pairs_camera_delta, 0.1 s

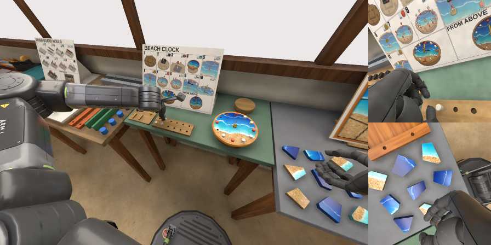R 405 104 343, -2 -19 98, 9 98 19, 20, tips 15 30 125, 21 65 125, 4 65 125, -13 65 121, -27 67 109. L -100 -34 605, 6 62 78, 17 76 -62, 7, tips 17 -31 106, 18 -63 108, 6 -43 74, -10 -41 66, -22 -39 59. Base. Camera 1252, -7 -65 -75

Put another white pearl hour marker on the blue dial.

R: position x=+0 y=+0 z=+0 grip=+1 thumb thumb_x=+0 thumb_y=+0 thumb_z=+0 middle middle_x=+0 middle_y=+0 middle_z=+0 ring ring_x=+0 ring_y=+0 ring_z=+0 little little_x=+0 little_y=+0 little_z=+0 | L: position x=+1 y=+6 z=+7 thumb thumb_x=+0 thumb_y=+0 thumb_z=+0 index index_x=+0 index_y=+0 index_z=+0 middle middle_x=+0 middle_y=+0 middle_z=+0 ring ring_x=+0 ring_y=+0 ring_z=+0 little little_x=+0 little_y=+0 little_z=+0 | base forward=+0 left=+0 turn_left=+0.0
